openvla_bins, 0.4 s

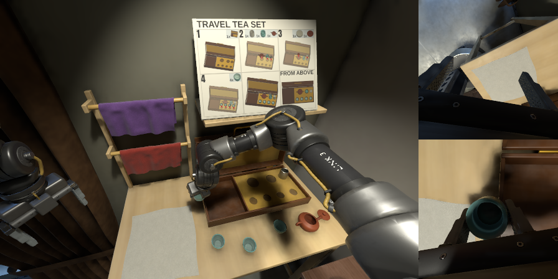R -46 234 690, -18 56 81, 89 -27 38, 56. L -405 215 422, 0 81 58, 45 -52 73, 110. Base. Head -14 35. Camera 681, 0 -81 -58

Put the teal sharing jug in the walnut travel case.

190 122 137 128 158 150 123 128 128 128 128 128 128 255 128 128 128 128 128
